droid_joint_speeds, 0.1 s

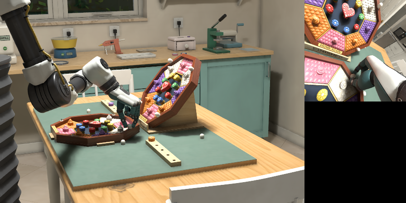R joints -4 20 94 -16 -86 84, 355 -452 842, -1 0 -100, 16 -99 0, 4, tips 15 33 124, 16 60 126, 6 45 63, -10 42 56, -22 41 51. Torso joints 446. Base. Camera -1301 -821 1331, 96 17 -24, 17 -99 -2

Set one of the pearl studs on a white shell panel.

[-0.01, 0.06, 0.13, 0.06, -0.12, -0.03, 0.90, -0.001, -0.026, 0.001, -0.001, 0.021, 0.002, 0.000, 0.000, 0.011, 0.001, -0.006, 0.012, 0.000, 0.000, 0.000, 0.000, 0.000, 0.000, 0.00]
